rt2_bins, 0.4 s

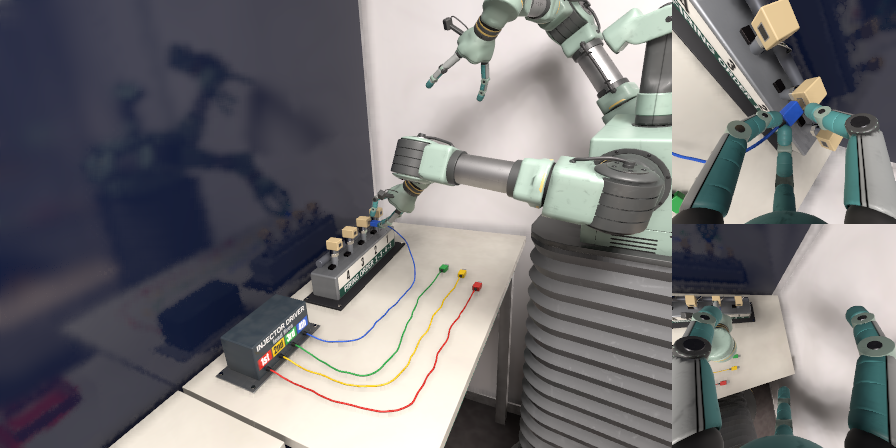R 471 -115 564, 65 -35 -68, -45 -89 3, 142, tips 0 -82 147, 71 41 147, -71 41 147. L 667 -1 163, 67 10 -74, 73 10 68, 22, tips 0 35 147, 10 -5 148, -10 -4 148. Base. Camera -29 975 630, 63 -69 -36, -76 -64 -11

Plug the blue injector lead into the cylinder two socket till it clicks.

0 128 128 128 128 128 128 0 128 128 128 128 128 128 128 128 128 131 128 129 128 129 128 242 128 128 128 128 125 129 126 124 129 128 128 128
